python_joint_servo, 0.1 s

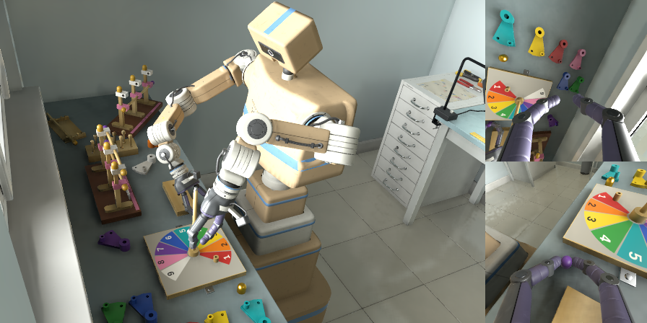R joints 69 3 -76 66 -64 13 121, 344 92 16, -31 67 -67, 91 42 0, 14, tips 0 -15 146, 0 16 146. L joints 144 47 -129 79 -77 22 -38, 500 448 282, 37 0 -93, 85 40 34, 20, tips 0 18 146, 0 -18 147. Torso joints 379. Base. Camera 781 1133 1051, -39 -71 -58, -90 42 9
right.servo_j([1.197, 0.051, -1.326, 1.147, -1.123, 0.222, 2.117])
right.gripper.move(0.014)
right.move_thumb(0.000, -0.015, 0.146)
right.move_index(0.000, 0.016, 0.146)
left.servo_j([2.516, 0.814, -2.244, 1.379, -1.344, 0.387, -0.663])
left.gripper.move(0.020)
left.move_thumb(0.000, 0.018, 0.146)
left.move_index(0.000, -0.018, 0.147)
torso.move(0.379)
base.move(0.000, 0.000, 0.000)

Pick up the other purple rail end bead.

right.gripper.move(0.001)
right.move_thumb(0.000, -0.009, 0.144)
right.move_index(0.000, 0.008, 0.143)
